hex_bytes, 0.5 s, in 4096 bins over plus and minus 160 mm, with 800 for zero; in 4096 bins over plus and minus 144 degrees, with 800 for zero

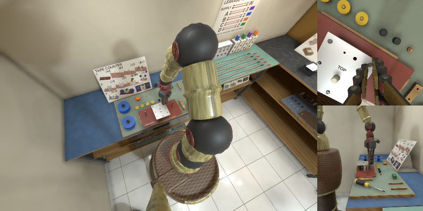R 44 827 492, 0 100 0, 56 0 83, 8. Camera 1728, 0 87 49, 100 0 0

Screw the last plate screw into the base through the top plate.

8057E28017FF7FF979F52
